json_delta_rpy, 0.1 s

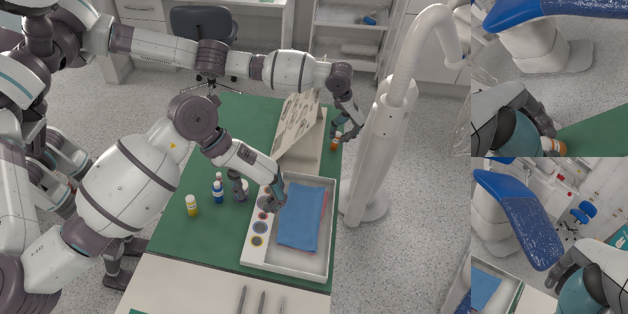R 725 -344 367, -1 0 -100, 97 -22 -1, 45, tips 21 25 153, 30 91 154, 6 91 155. L 993 187 74, -34 0 -94, -94 -4 34, 19, tips 22 -38 152, 30 -75 154, 6 -79 154. Base. Camera 768 -817 999, -12 68 -73, 99 12 -4

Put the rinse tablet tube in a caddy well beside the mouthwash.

{"left": {"grip": 0.03}}
